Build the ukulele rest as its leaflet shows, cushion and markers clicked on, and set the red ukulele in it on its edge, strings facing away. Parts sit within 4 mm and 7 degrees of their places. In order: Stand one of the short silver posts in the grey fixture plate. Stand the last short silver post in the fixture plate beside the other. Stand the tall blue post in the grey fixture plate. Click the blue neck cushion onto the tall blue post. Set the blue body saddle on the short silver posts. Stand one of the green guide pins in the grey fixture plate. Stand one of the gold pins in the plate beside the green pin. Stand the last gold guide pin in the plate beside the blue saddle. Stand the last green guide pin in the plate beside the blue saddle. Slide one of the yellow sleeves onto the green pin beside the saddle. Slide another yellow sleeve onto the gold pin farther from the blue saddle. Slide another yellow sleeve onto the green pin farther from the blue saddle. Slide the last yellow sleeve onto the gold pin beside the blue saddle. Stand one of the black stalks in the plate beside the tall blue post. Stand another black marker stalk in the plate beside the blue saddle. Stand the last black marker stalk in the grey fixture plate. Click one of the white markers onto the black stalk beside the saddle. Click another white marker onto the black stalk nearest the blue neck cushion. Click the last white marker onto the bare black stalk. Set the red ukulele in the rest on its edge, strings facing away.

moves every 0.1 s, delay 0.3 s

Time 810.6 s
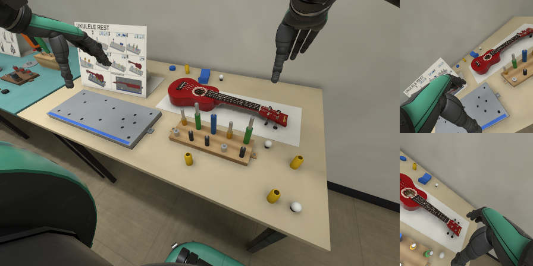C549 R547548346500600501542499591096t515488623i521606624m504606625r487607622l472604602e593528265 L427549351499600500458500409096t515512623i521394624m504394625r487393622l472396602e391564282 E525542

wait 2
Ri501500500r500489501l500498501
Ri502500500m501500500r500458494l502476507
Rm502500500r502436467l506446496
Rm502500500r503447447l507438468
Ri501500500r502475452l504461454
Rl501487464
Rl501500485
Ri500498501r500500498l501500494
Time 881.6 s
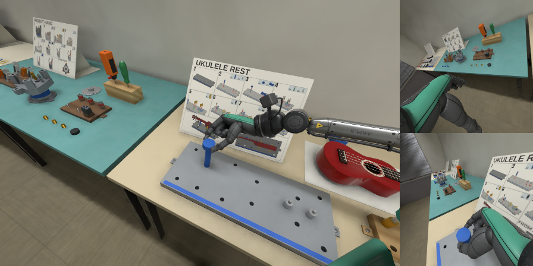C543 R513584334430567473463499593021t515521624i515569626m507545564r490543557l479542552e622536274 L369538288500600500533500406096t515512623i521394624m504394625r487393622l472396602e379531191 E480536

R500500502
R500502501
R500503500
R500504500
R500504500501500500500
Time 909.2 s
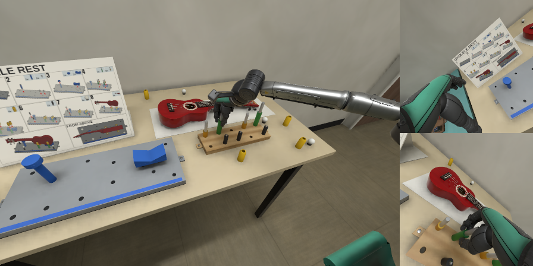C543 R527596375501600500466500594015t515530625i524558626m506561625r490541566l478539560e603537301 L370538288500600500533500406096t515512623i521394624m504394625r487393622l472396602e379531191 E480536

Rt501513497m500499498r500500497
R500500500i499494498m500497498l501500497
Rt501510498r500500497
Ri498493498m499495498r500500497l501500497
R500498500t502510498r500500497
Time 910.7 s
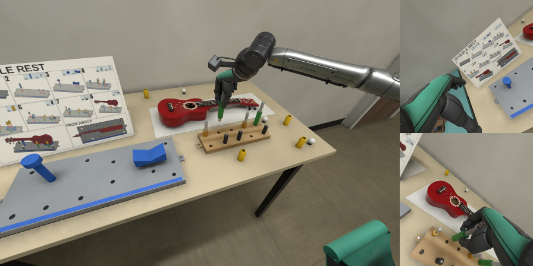C543 R523571372500600500466500594012t514532625i524557626m506560625r491541557l479540552e601530302 L370537288500600500533500406096t515512623i521394624m504394625r487393622l472396602e379531191 E480536

R456503469
R456504469e471494516
R457504469e469493515
R457504469e464495515
R456503469e461496514
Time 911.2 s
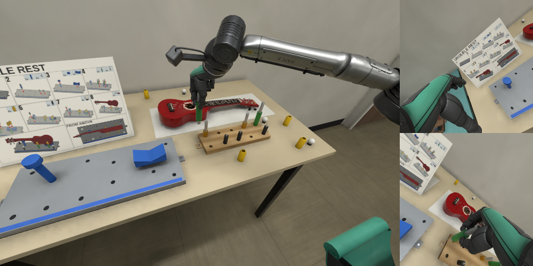C543 R499568356500600500466500594012t514532625i524557626m506560625r490542556l478541551e588527310 L370538288500600500533500406096t515512623i521394624m504394625r487393622l472396602e379531191 E480536

R456504469e459496512
R456503469
R457504468
R457505468
R456505469
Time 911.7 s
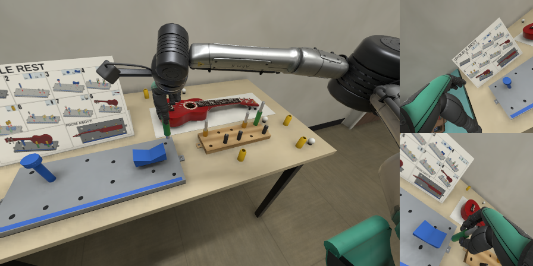C543 R475570340500600500466500594012t514532625i524557626m506560625r490542556l478541551e567524317 L370537288500600500533500406096t515512623i521394624m504394625r487393622l472396602e379531191 E480536

R457509470
R460516471
R467526476501500501500
R476534482
R486532490500500501500t500512496r500501500
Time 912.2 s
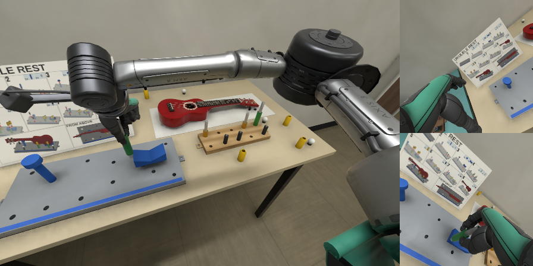C543 R451574323501600500466501594012t514532625i524557626m506560625r490542556l478541551e541525317 L370538288500600500533500406096t515512623i521394624m504394625r487393622l472396602e379531191 E480536

R495525496
R500513499
hold
R500500499
hold
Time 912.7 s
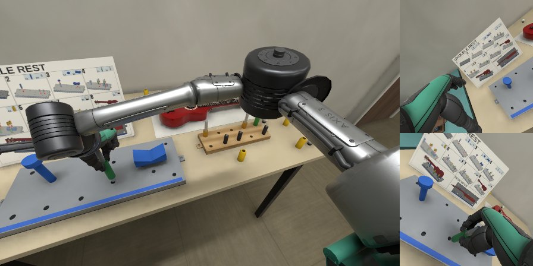C543 R442590316500600500466500594011t515532624i524556626m506560625r490543556l478541551e533531316 L370538288500600500533500406096t515512623i521394624m504394625r487393622l472396602e379531191 E480536

R500500500
R499500500501500500500
R497500500502500501500
R496500499503500501500
R497501499t499512497m500494497
